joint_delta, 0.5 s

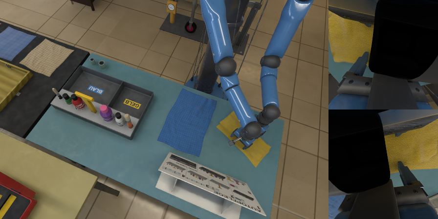R joints -22 44 35 7 -80 -107, 601 22 840, -8 9 -99, 79 61 -1, 82. L joints -13 17 80 4 -91 -39, 545 93 841, 7 -9 -99, -79 -62 0, 82. Torso joints 737. Base. Camera 951 -425 1911, -45 2 -89, 0 100 2

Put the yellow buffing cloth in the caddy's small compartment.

R503515459507525493490 L503498492506516497492 B500500500
